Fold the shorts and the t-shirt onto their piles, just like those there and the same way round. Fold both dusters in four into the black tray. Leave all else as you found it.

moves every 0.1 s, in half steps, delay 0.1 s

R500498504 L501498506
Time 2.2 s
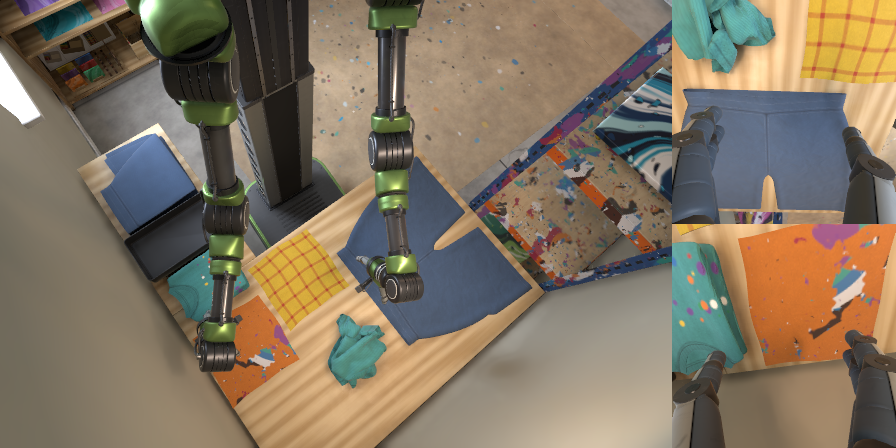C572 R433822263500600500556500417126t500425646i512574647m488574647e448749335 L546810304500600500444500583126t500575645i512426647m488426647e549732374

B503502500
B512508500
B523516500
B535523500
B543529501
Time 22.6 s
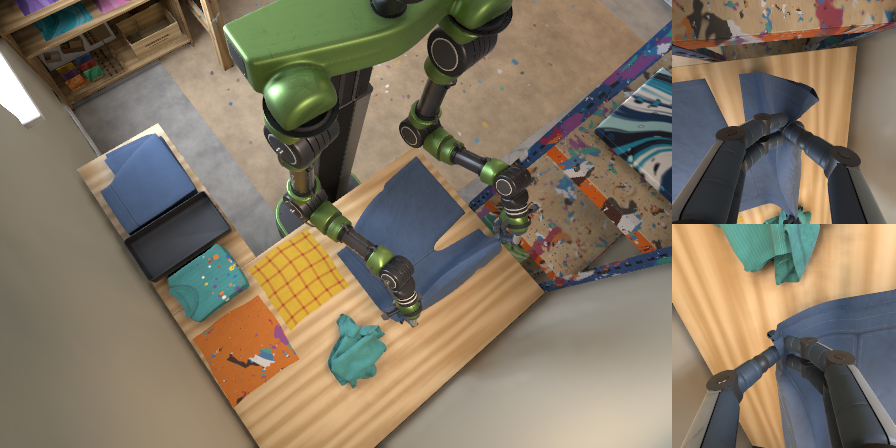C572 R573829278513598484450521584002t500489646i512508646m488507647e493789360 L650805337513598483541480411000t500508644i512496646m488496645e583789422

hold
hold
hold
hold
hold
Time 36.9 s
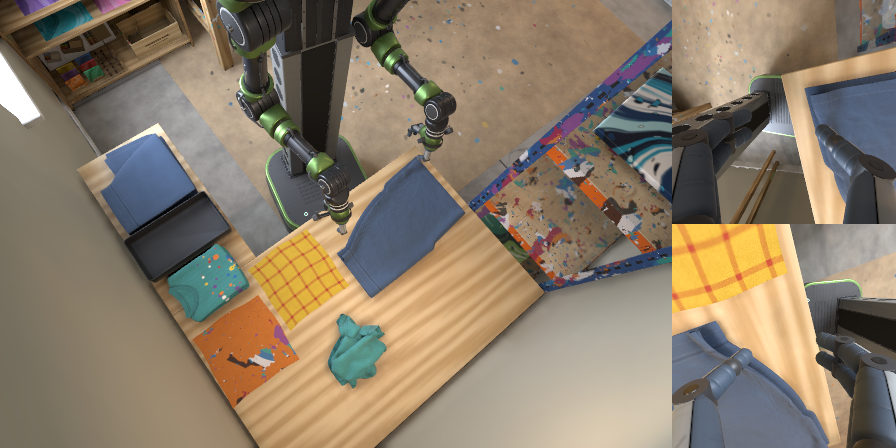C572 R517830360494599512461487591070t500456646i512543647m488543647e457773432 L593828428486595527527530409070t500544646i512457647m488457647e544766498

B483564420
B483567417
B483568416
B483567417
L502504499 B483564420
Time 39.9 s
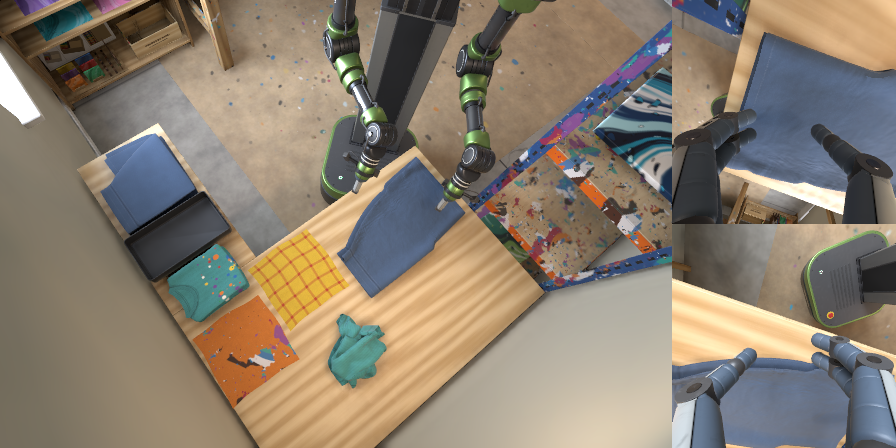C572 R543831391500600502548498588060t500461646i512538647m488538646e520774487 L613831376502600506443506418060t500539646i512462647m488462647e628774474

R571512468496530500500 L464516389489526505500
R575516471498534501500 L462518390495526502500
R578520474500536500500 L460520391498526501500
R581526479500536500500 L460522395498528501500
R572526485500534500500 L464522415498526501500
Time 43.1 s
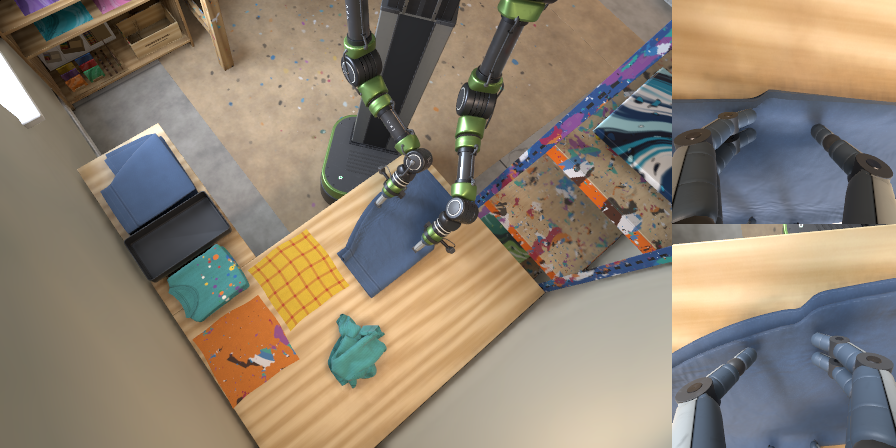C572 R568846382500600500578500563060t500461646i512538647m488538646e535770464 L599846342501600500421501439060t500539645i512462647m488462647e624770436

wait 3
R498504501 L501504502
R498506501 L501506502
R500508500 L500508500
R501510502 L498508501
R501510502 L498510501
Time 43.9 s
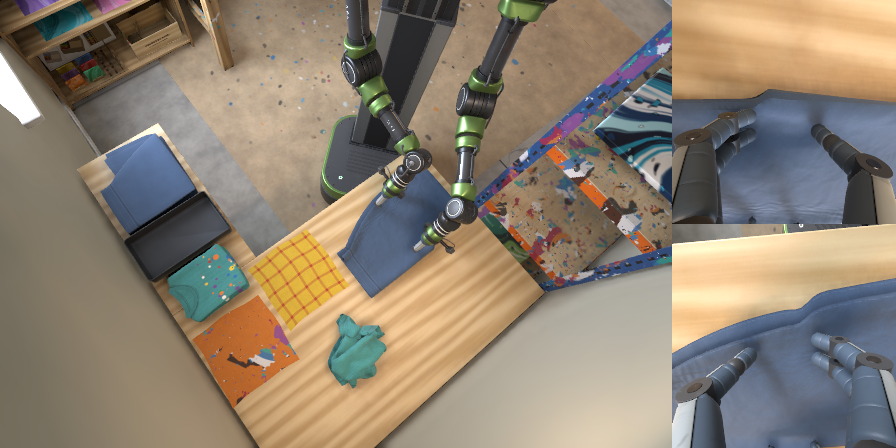C572 R567847382500600500578500563060t500461646i512538647m488538646e535770464 L599847342501600500421501439060t500539645i512462647m488462647e624770436

R499510503 L499510503
R499510503 L499510503
R499510503 L499510503
R498510501 L499510503
R498510501 L499510503
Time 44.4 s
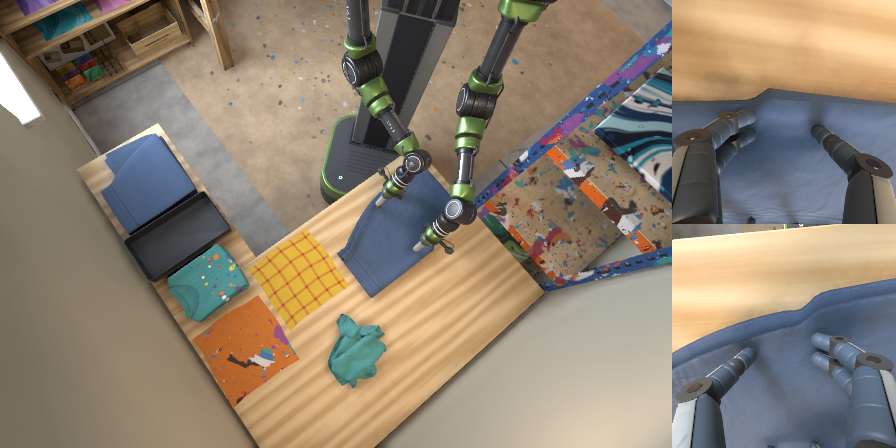C572 R568848382500600500578500563060t500461646i512538647m488538646e536770463 L598849342501600500421501439060t500539645i512462647m488462647e624770435

R498510501 L499510503
R499502503 L499500503
L498500501
hold
R498502501 Lt500501500
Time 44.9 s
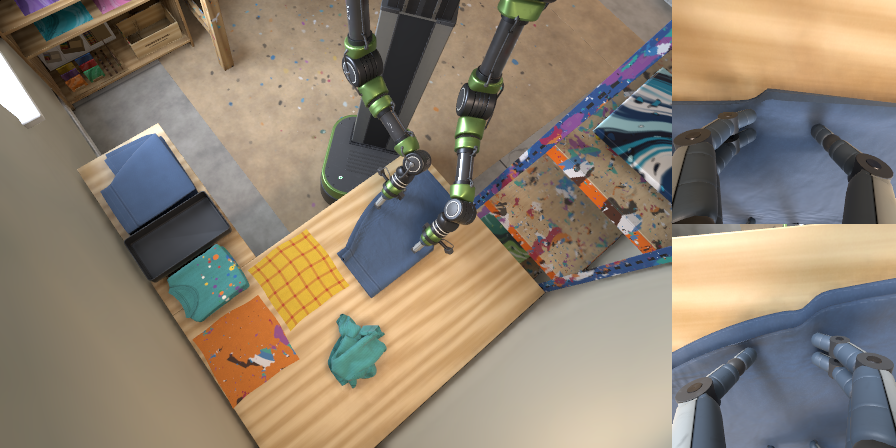C572 R568849382501600500578500563060t500461646i512538647m488538646e536770463 L598849342501600500421501439060t500539645i512462647m488462646e623770435

Rm500500501
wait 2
R499504503i500500499 L499504503i500501500
R499506503t500500499 L499506503
R499508503 L499508503
hold
Rt500499500
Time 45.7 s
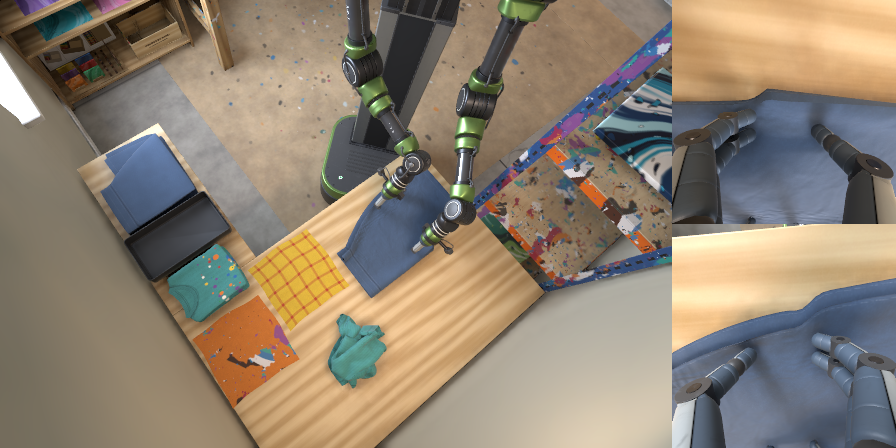C572 R568849382501600500578500563060t500461645i512538646m488538647e536770463 L598849342501600500421501439060t500539645i512462647m488462646e623770435

R498508501i500500501 L499508503m500501501
Rm500500499
hold
Rt500500501 L499510503t500501501
R498508501
hold
Rm500500501 Lt500502500m500501500
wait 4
Rt500499500
Rt500504500i500495500m500496500 Lt500497500i500505500m500505500
Rt500505500m500495500 L499508503t500495500
hold
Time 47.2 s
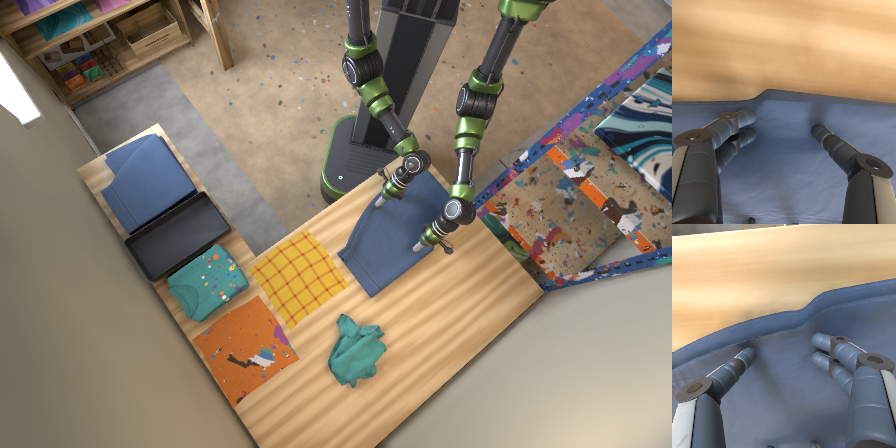C572 R567849382501600500578500563059t500461646i512538647m488538647e536770462 L598849342501600500421501439060t500539645i512462647m488462647e623770435

Rt500505500i500495500m500495500 Lt500495500i500505500m500505500
Rt500505500i500495500m500495500 L499510503t500495500i500505500m500505500
Rt500505500i500495500m500495500 Lt500495500i500505500m500505500
Rt500505500i500495500m500495500 Lt500495500i500505500m500505500
Rt500505500i500495500m500495500 L502508504t500495500i500505500m500505500
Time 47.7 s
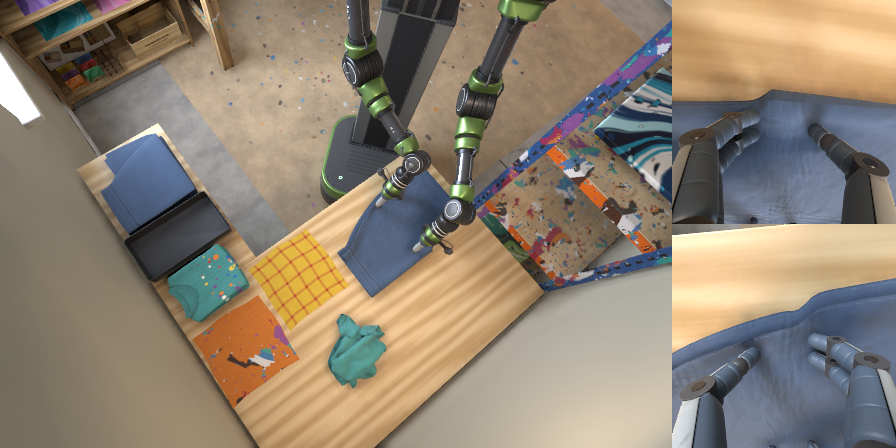C572 R567849382501600500578500563050t500466646i512534646m488533647e536770462 L598849342501600500421501439051t500534646i512467647m488467647e623770435

Rt500505500i500495500m500495500 Lt500495500i500505500m500505500
Rt500505500i500495500m500495500 Lt500495500i500505500m500505500
Rt500506500i500495500m500495500 L499510503t500495500i500505500m500505500
Rt500506500i500495500m500495500 Lt500495500i500505500m500505500
Rt500506500i500495500m500495500 Lt500495500i500505500m500505500
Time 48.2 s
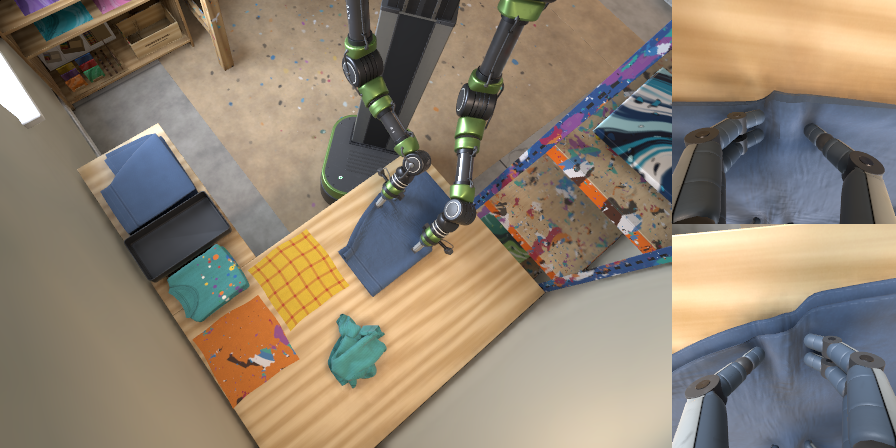C572 R568849382501600499578500563041t500471646i512530647m488529647e536770462 L598849342501600500421500439042t500530646i512471647m488471647e623770435

Rt500506500i500495500m500495500 Lt500495500i500505500m500505500
Rt500506500i500495500m500495500 L502508504t500495500i500505500m500505500
Rt500506500i500495500m500495500 Lt500494500i500505500m500505500
Rt500506500i500495500m500495500 L502510504t500494500i500506500m500505500
R498508505t500506499i500495500m500495500 Lt500494500i500506500m500505500
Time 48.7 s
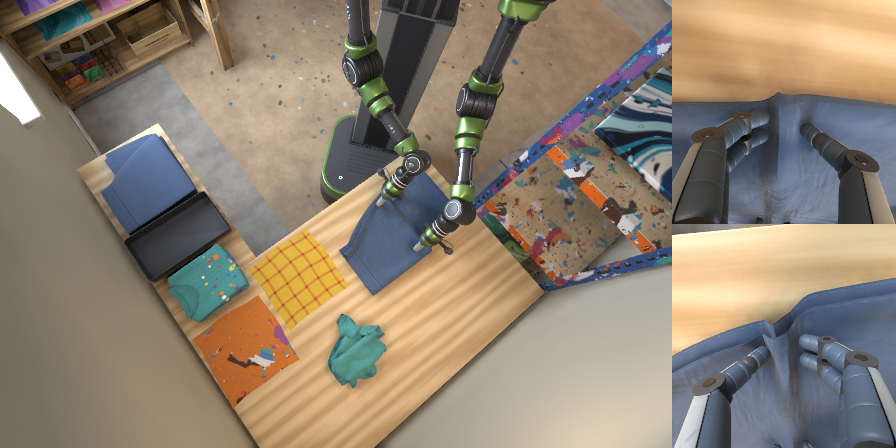C572 R567849382500600499578500563030t500477646i512525647m488524647e536770463 L598849342500600500421500439033t500526646i512476647m488476647e623770435

Rt500506499i500495500m500495500 Lt500494500i500506500m500505500
Rt500506500i500495500m500494500 Lt500494500i500506500m500505500
R499510503t500505500i500495500m500494500 Lt500494500i500506500m500505500
Rt500505500i500495500m500494500 Lt500494500i500506500m500505500
Rt500501500i500495500m500494500 Lt500499500i500506500m500506500
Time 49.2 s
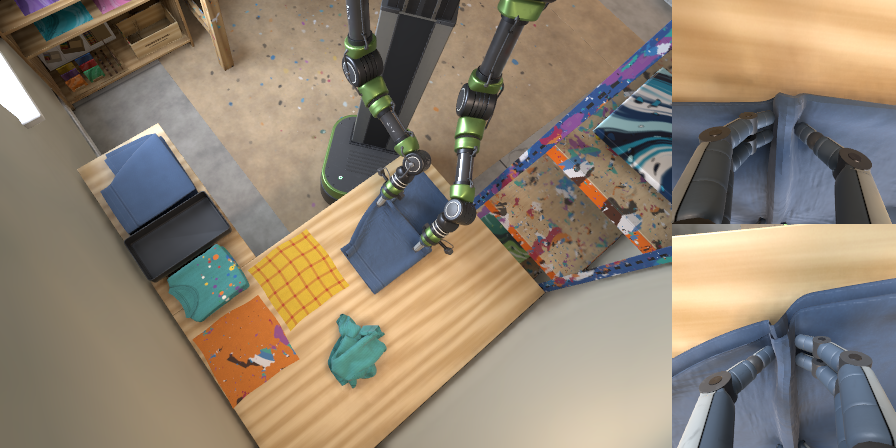C572 R568849382500600499578500563020t500483646i512520647m488519647e536770463 L598849342500600500421500439021t500520646i512482647m488482647e623770435

Ri500494500m500493500 Lt500500499i500507499
R497508503m500493499 L502510504i500507499m500506499
Ri500494500m500493499 Li500507500m500506500
R497510503i500494499m500493499 Li500506500m500505500
Ri500494499m500493499 Lt500501500i500506500m500505500
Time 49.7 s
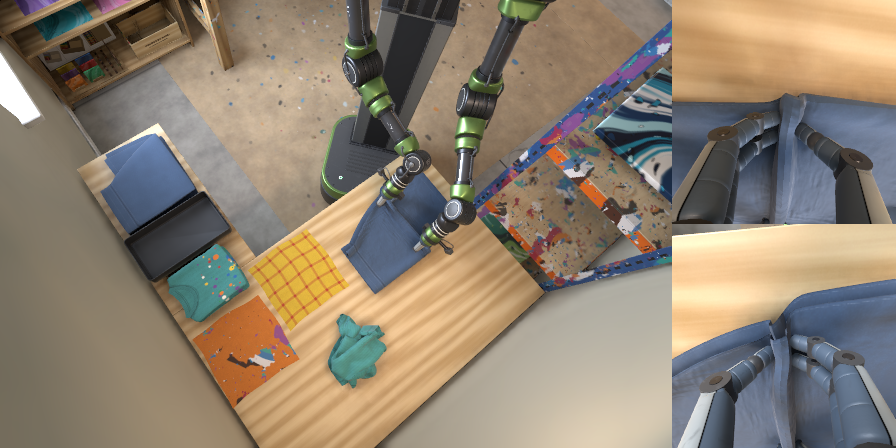C572 R568849382501600499578500563014t500483646i512514647m488513647e536770463 L598849342500600500421500439015t500520645i512489647m488488647e623770435

Ri500494499m500493499 Li500507499m500506499
Ri500494500m500493500 Li500507499m500506500
Li500507499m500505500
Ri500494499m500496499 Li500501499m500505500
Ri500493499m500498498 Lm500506499
R496508502t500502499i500493499 Lt500500501m500506499
